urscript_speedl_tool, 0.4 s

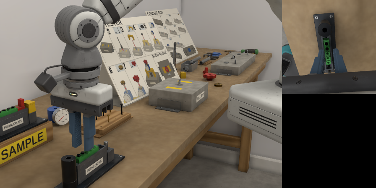R -113 284 640, -2 100 6, -89 -5 46, 18. Camera 362, 0 28 96, 100 0 0

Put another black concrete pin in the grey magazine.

speedl(in_tool([-0.174, 0.099, -0.002, 0.02, 0.03, 0.02]), a=5)
rq_move(213)
